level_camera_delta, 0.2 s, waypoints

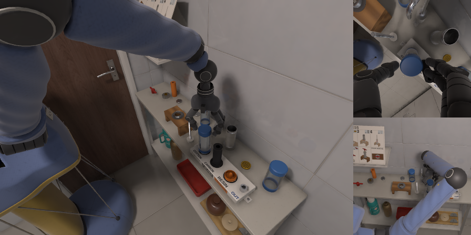R 72 537 545, 1 100 0, 95 -1 -31, 64, tips 0 -44 176, 15 42 178, -15 43 178. Base. Camera 716, -6 65 76, 100 9 0

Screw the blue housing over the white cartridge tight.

R500500501500500500501t500501500i500500500m500499500 B500500500
